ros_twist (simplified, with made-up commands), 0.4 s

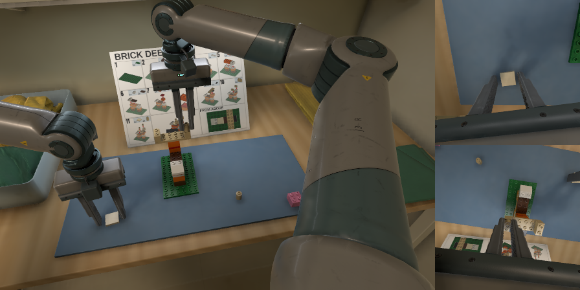R 642 -152 170, 0 0 -100, -10 99 0, 14. L 481 50 24, 0 0 -100, 24 -97 0, 46. Camera 94 -183 585, 74 -7 -67, -10 -100 -1

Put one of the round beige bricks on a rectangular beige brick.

right_twist: {linear: {x: 0.000, y: 0.000, z: 0.000}, angular: {x: 0.00, y: 0.00, z: 0.00}}
right_gripper: {position: 0.027}
left_twist: {linear: {x: 0.002, y: -0.001, z: 0.000}, angular: {x: 0.00, y: 0.00, z: 0.00}}
left_gripper: {position: 0.000}
